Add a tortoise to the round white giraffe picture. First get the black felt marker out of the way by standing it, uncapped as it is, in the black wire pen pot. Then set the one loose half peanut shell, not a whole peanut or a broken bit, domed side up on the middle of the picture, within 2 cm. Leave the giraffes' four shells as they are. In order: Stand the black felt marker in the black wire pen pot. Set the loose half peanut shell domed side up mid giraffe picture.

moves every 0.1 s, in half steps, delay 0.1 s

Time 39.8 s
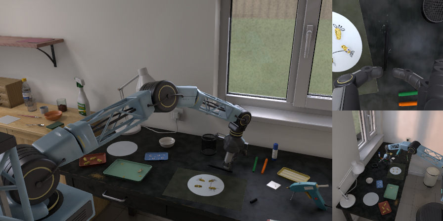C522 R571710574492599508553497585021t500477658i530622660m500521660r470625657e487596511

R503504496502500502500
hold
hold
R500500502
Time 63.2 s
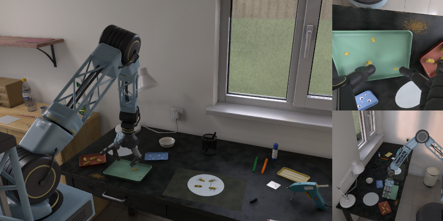C522 R437708589485599508413483546060t500457668i530624657m500541669r470624657e454548512

R520496492
R534498484497498495500
R545500478497498493500
R545500476498500491500
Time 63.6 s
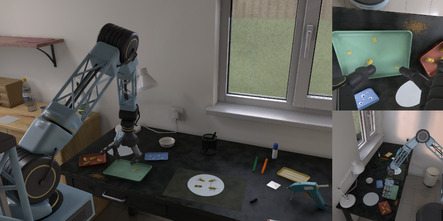C522 R441707587487599506412485545060t500458667i530624657m500541669r470624657e454547512

R543500478496500491500
R536500482495500493500
R527500487497500495500
R516500491
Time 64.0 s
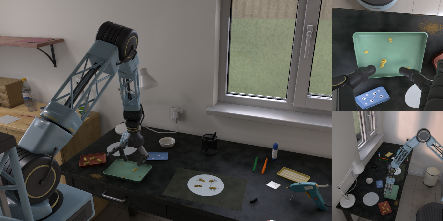C522 R450706582492600504411491545060t500457667i530624657m500541669r470624657e454545510

hold
R500498500
hold
hold
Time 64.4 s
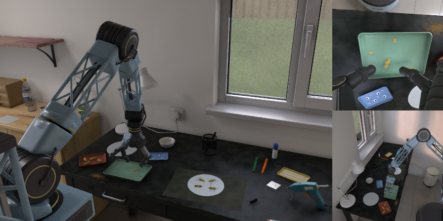C522 R452706581493600503411493545060t500457667i530624657m500541669r470624657e454545510

hold
R500508500500504500500t500503496m500497495
R500514500500508500500t500507491m500493491
R500518500500514498500t500509492m500491492
R498516500500520498500t500509495m500490496
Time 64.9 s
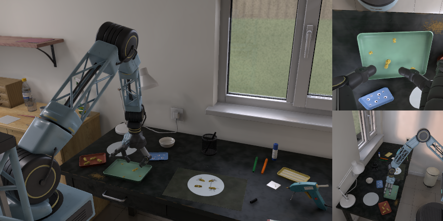C522 R452708581493600503413493548053t500461663i530624657m500537665r470624657e454545511

R498516500500524500500m500490499
R500514500500528500500t500504500m500494500
R500514498500530500500t500503501m500494500
R498514498498528500500t500503501
